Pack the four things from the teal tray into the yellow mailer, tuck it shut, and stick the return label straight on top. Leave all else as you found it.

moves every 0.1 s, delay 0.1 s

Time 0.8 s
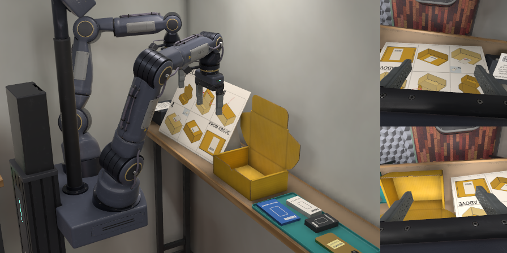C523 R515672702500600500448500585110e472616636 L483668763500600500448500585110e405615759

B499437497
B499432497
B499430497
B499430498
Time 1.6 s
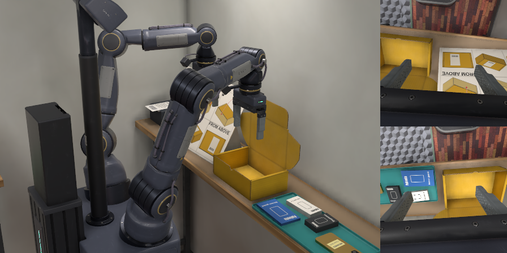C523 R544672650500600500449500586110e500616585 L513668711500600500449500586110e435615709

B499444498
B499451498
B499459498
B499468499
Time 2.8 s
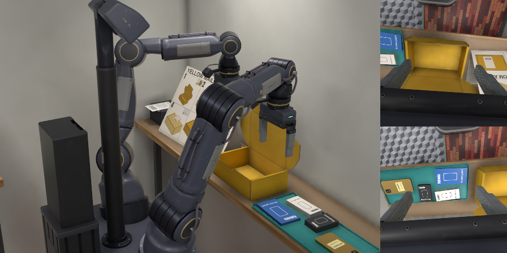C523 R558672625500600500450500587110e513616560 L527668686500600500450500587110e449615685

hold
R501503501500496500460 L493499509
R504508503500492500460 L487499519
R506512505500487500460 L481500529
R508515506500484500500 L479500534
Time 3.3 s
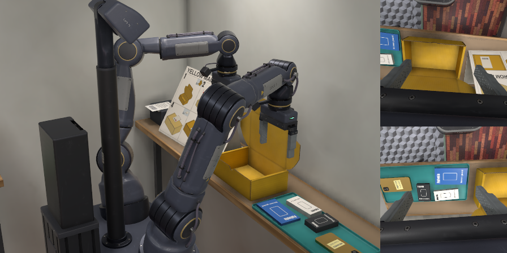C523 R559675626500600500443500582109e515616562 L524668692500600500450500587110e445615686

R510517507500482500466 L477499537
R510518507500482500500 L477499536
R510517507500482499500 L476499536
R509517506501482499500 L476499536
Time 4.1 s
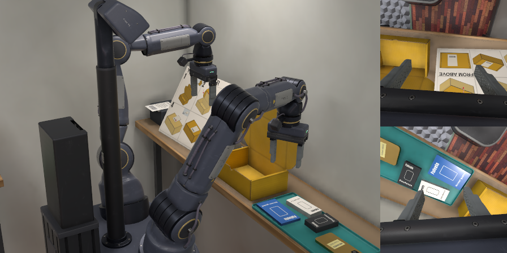C523 R568690632500600500409500541068e525620569 L505669723500600500450500587110e435616689

R510518506500482499500 L492499511
R510517506500482499500 L496499504
R510517507500482500500
R510517506500482500500
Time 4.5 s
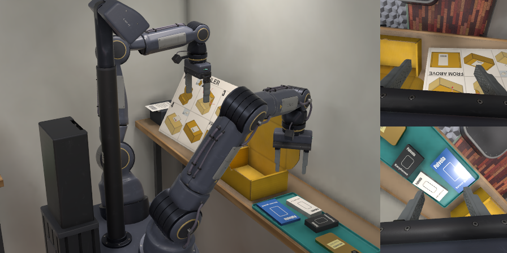C523 R573697635500600500401500515068e531623572 L502668727500600500450500587110e434616689

R511517506501482500500
R510517507501481500500
R510518507500481500500
R510517506500482499500
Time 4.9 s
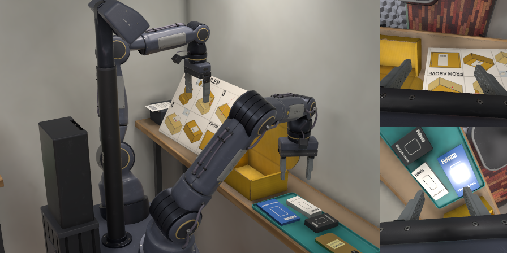C523 R578705638499600500401499487068e537627576 L502668727500600500450500587110e434616689

R509517506500483499500
R510517506500482500500
R510517507501482500500
R509516506501483500500
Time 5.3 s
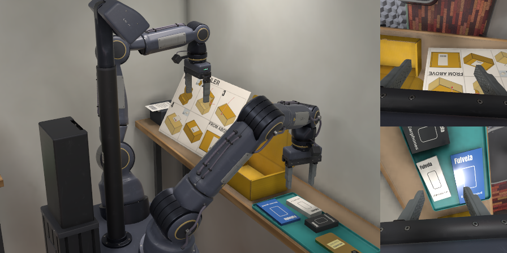C523 R582713641500600500408499462068e542632579 L502668727500600500450500587110e434616689

R507513504500486500500
R505509504500490499500
R503504502500495499500
hold
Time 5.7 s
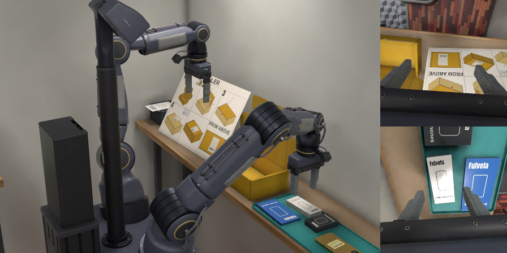C523 R585718643500600500417500445068e545635581 L502668727500600500450500587110e434616689

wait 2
R499499499
hold
R498498498 L499499498
hold
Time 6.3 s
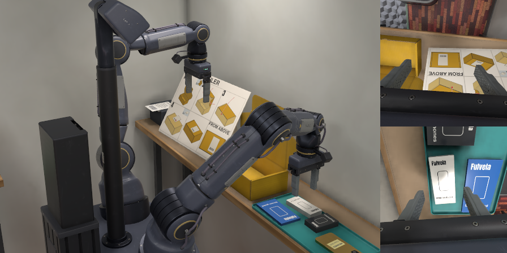C523 R585718643500600500417500445068e545635580 L502668727500600500450500587110e434616689

hold
hold
R500509499
R500517499
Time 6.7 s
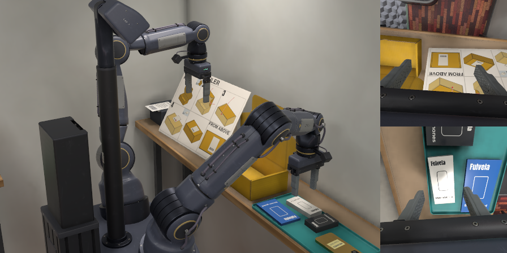C523 R585719643500600500417500445068e545635580 L502668727500600500450500587110e434616689

R499520499
R499518499501500500500
R499517499
R500515499
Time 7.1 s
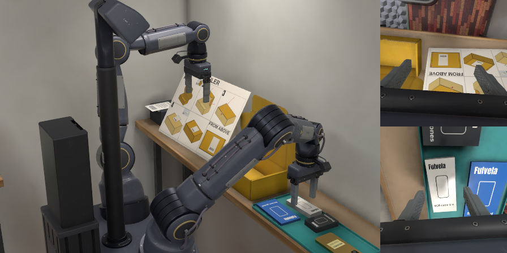C523 R585728643500600500417500445068e548638581 L502668727500600500450500587110e434616689

R500510500
R499505500500500500473
hold
R499500499
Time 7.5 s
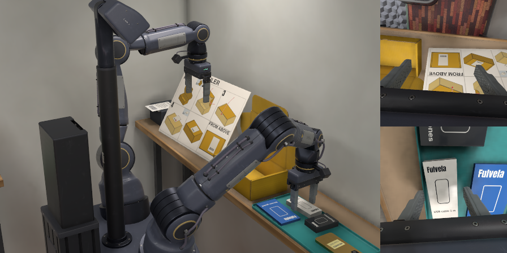C523 R585731643500600500417500445068e549639582 L502668727500600500450500587110e434616689

hold
R500500499
hold
hold
R499500499500500500491
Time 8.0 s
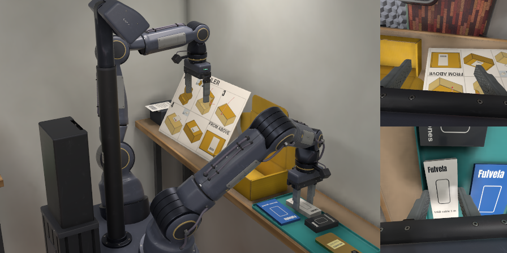C523 R585731643500600500417500445048e549639582 L502668727500600500450500587110e434616689

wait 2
R499490499
R499480499
R500465500
R499456500
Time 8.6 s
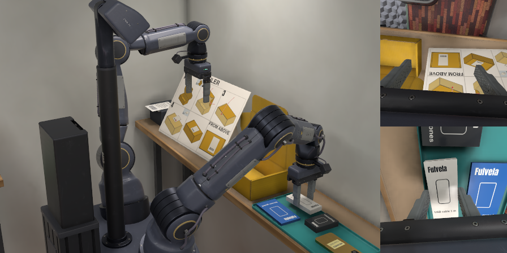C523 R585723643500600500417500445048e546636581 L502668727500600500450500587110e434616689

R494451498500503500500
R488457495500507500500
R480473494500512500500
R474488494500516500500
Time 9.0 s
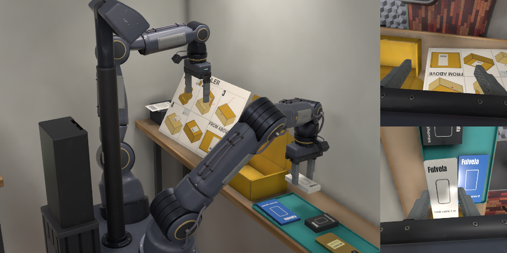C523 R581706641500600500412500453048e539629577 L502668727500600500450500587110e434616689

R472497500500518500500
R475499508500519500500
R480500518500519501500
R484500525500518501500
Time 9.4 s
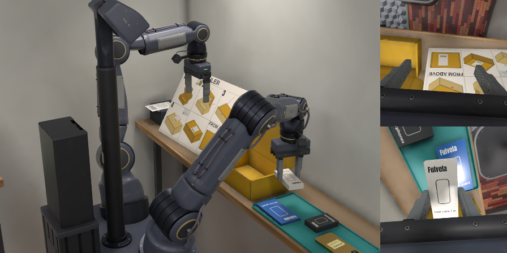C523 R570706645500600500402500479048e535626578 L502668727500600500450500587110e434616689

R485500529500518500500
R484500529500518500500
R484500529500519500500
R485500528500518500500
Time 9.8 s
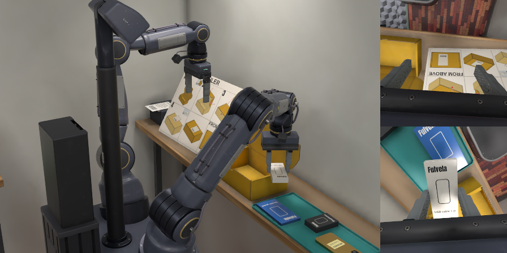C523 R564706657500600500400500507048e534627588 L502668727500600500450500587110e434616689

R485500528501518500500
R485500528501518500500e499506522
R485500528500519500500
R485501528500518500500
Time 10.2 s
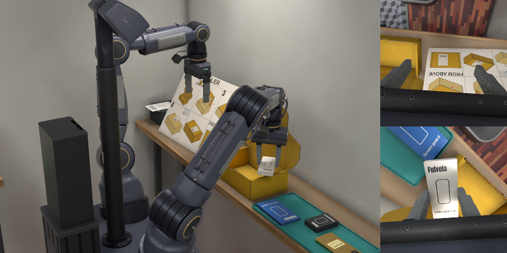C523 R558706670499600500406500534048e533629598 L502668727500600500450500587110e434616689

R484500529500518500500
R485500528500518500500
R485500528501518500500
R485500528501519499500
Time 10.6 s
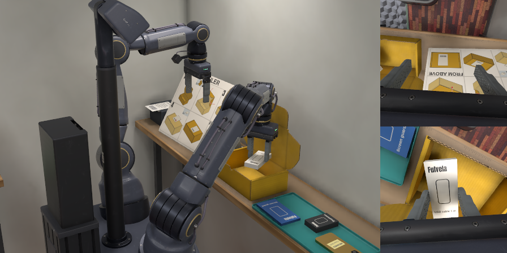C523 R551707683499600500419500558048e529632609 L502668727500600500450500587110e434616689

R485500528500518500500
R484500528500518500500
R485501528501518500500
R486500526501518500500
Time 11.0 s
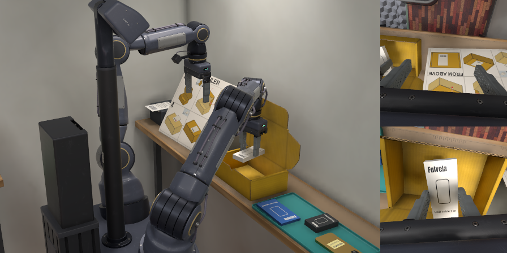C523 R545707696500600500437500578048e525637620 L502668727500600500450500587110e434616689

R489500521500514500500
R491499515500510500500
R495499507
hold
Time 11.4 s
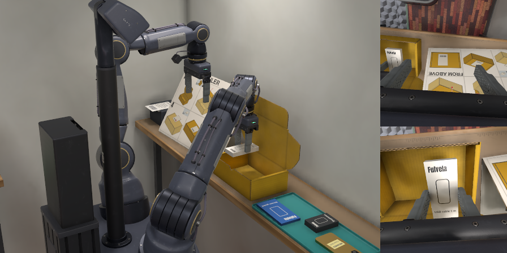C523 R541707703500600500451500587048e521641627 L502668727500600500450500587110e434616689

hold
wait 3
R501499498
hold
hold
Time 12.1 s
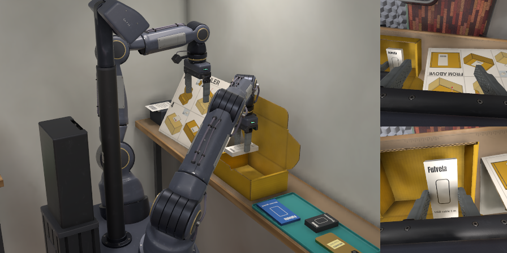C523 R542707703500600500450500587048e522641627 L502668727500600500450500587110e434616689

hold
R499508499500501500500
R499519499
R500529499
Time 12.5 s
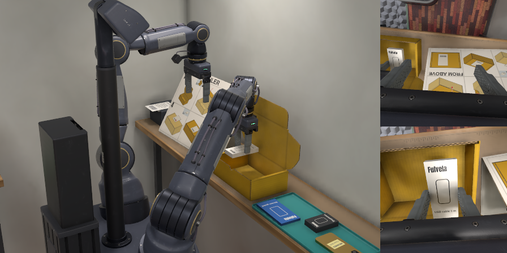C523 R542711703500600500451500587048e522642627 L502668727500600500450500587110e434616689

R500535498500500499500
R499535498
R499530499
R500522499
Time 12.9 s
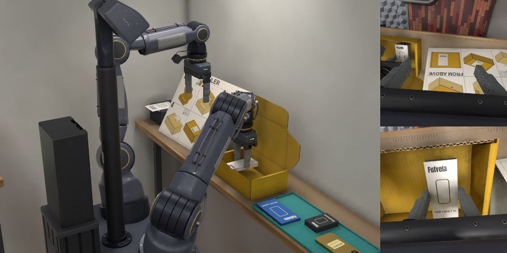C523 R542726703500600500451501587048e523645629 L502668727500600500450500587110e434616689

R500515499
R500508499
R499504499500500500513
R499502498
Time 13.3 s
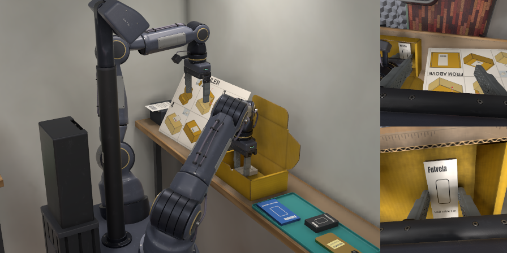C523 R542730703500600500451500587048e524647630 L502668727500600500450500587110e434616689

hold
hold
R500499499
hold
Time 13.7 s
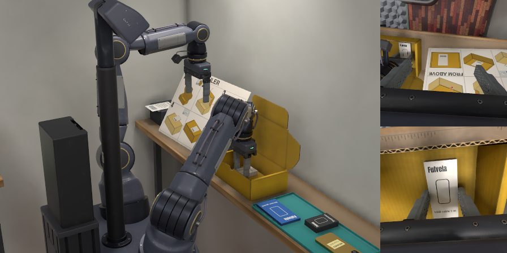C523 R542731703500600500451500587056e524647630 L502668727500600500450500587110e434616689

hold
hold
hold
R500488499
R500475499
